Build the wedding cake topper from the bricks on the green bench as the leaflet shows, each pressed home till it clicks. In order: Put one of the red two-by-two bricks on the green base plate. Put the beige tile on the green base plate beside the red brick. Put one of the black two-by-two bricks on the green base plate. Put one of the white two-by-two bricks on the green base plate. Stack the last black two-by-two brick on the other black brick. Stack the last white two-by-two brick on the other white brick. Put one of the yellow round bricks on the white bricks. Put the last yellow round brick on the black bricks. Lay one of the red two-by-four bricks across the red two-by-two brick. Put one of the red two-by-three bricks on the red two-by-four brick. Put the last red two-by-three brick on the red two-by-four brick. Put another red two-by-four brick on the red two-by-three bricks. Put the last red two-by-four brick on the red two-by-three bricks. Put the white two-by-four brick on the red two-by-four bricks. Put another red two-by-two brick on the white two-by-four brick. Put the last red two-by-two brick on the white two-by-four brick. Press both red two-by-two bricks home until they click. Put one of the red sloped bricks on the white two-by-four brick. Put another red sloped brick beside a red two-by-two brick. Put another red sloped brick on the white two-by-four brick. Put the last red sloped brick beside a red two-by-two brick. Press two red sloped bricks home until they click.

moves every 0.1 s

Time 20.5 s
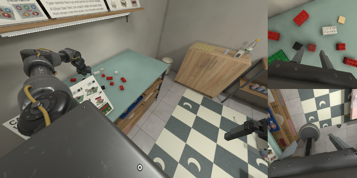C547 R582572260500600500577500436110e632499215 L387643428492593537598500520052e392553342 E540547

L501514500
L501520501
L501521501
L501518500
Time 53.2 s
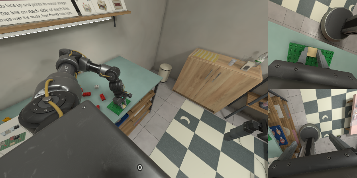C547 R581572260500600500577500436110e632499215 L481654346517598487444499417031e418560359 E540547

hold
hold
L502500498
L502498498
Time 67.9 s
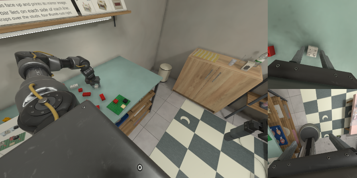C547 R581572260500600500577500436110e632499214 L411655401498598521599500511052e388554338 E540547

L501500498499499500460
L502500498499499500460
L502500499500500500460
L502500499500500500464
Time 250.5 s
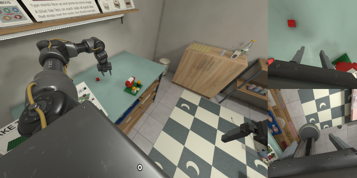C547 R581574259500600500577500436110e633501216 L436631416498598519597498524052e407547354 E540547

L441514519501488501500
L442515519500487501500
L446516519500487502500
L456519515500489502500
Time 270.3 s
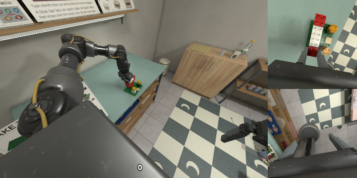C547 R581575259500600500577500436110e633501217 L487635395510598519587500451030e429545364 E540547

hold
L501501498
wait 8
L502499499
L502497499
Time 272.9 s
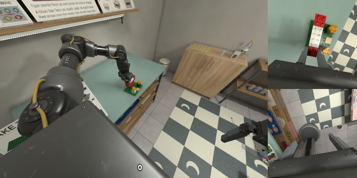C547 R581575259500600500577500436110e633501216 L487635395510598519587500451036e429545364 E540547

hold
L501500498
L501498498
L501491498
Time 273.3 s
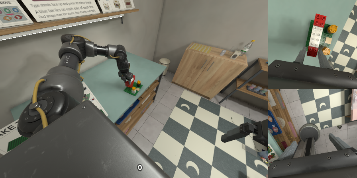C547 R581575259500600500577500436110e633501216 L487635395511598519587500451040e429545363 E540547

L501482498499497500540
L502472500497486499540
L504469503494473498540e500489499
L507479507492460497532e506491501
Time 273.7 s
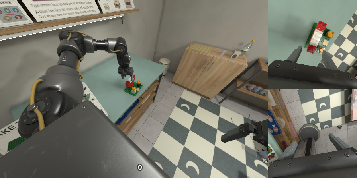C547 R581575259500600500577500436110e633501216 L488624396509598516596496474076e430541363 E540547

L508494509490454497500e514493503
L508503511490451498500e516499504
L508503512491450498500e518498504
L508504511492449500500e520500504
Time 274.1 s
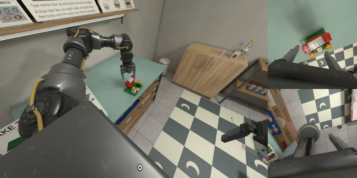C547 R581574259500600500577500436110e633501216 L490624400504600507591493541086e438538365 E540547

L508503511493450501500e522502504
L507503508494457501500e519502503
L506505506496466501500e514503502
L504508504498477501500
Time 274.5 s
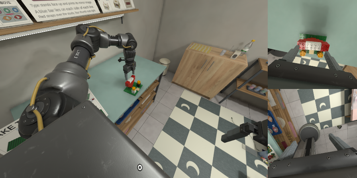C547 R581574259500600500577500436110e632501216 L492625404501600501556499583086e448536366 E540547

L503511502499487501500
L501509500499494501500
hold
hold
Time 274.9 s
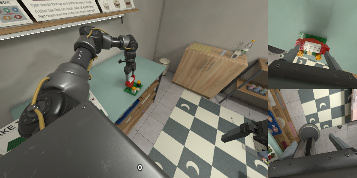C547 R581574259500600500577500436110e633501216 L493628405500600499548501587086e451538367 E540547

hold
hold
hold
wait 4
L501505499
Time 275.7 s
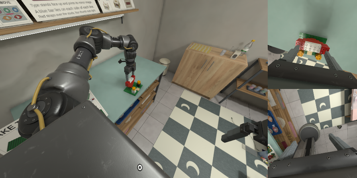C547 R581574259500600500577500436110e633501216 L493628405500600500549500587086e451538367 E540547

L501510499
L501515499
L500517500
L499518500
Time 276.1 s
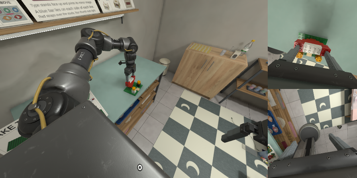C547 R581574259500600500577500436110e633501216 L493631405500600500549500587086e451540367 E540547

L497521500499500501500
L497521501
hold
hold
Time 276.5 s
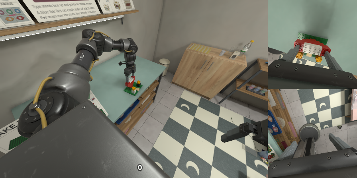C547 R580575260500600501577500436110e632501218 L493632407500600500549500587087e452542369 E540547

hold
hold
L500510500500500501500
L501501499500500500500
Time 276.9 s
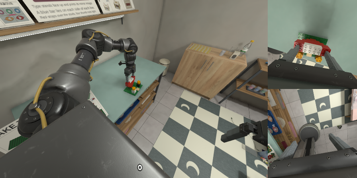C547 R580574260500600501577500436110e632501218 L493632406500600500549500587087e451541369 E540547

L500492498
L495483496500497500500
L477479489500490500500
L457484482499482499466
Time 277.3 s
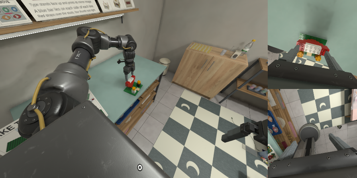C547 R581574259500600500577500436110e632501215 L489627403500600500544500590086e446538366 E540547

L443500479499477499500e433507487
L438515479498475499500e433514483
L438523480498474499500e435519479
L438522479498472499500e435521474
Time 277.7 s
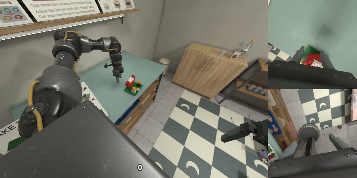C547 R581574259500600500577500436110e633501216 L469629397502600499517500599054e421542360 E540547

L438518478499470499500
L439516478498470499500
L437516478498468499500
L438515480498468499500
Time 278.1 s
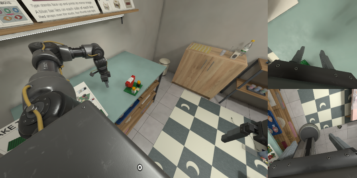C547 R581574259500600500577500436110e633501216 L441637389505600499471502596052e398549348 E540547

L438514479498467498500
L438512477497466498500
L438510474497464499500
L440508473496464499500e471501461
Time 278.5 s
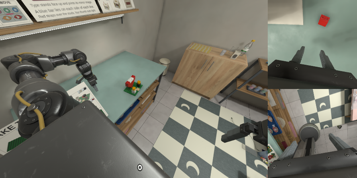C547 R581574259500600500577500436110e633501216 L415642380508600499431507572052e381555330 E540547

L440506471496462499500e475491464
L439504470496461499500e478486466
L441501470496460499500e483487468
L441500468495459499500
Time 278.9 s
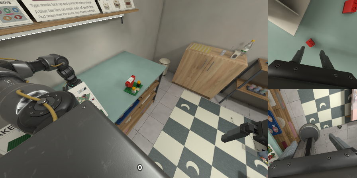C547 R581574259500600500577500436110e633501216 L390644369511599498404511526052e371551313 E540547

L443498466495458498500
L444499464495457498500
L444499462494456498500e494495481
L446498462493456498500
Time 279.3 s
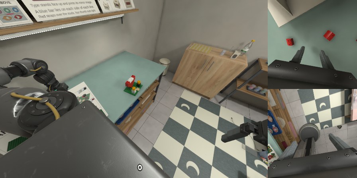C547 R581574259500600500577500436110e633501216 L367643356514599498406513467052e365548298 E540547

L447497460492455498500
L450497458492453498500e499500497
L452498456491452498500
L454500455491452498500
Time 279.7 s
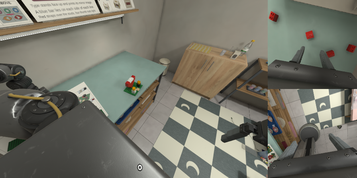C547 R581575259500600500577500436110e633501216 L345642340518598498445508417052e364546289 E540547

L462505461492458498500
L472509467493466498500
L487512480495480499500
L497514487497489499500
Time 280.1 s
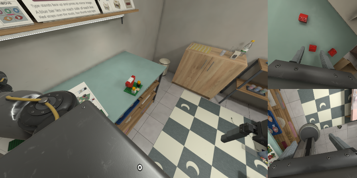C547 R581575259500600500577500436110e633501216 L331644328522598499490501401052e363550289 E540547

L505510493
L508505495499498500500
L509502496
hold
